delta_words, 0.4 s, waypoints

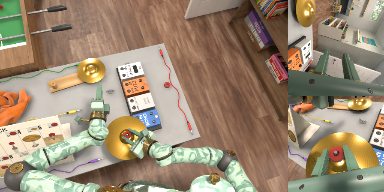R 17 1030 224, -66 57 49, 59 0 81, 33. L -112 968 405, -3 21 98, -3 -98 21, 30. Base. Camera 1204, 8 93 37, 100 -8 0

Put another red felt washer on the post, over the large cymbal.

R right 1 down 10 tipaway 0 close 10 L right 0 tipaway 0 B500500500
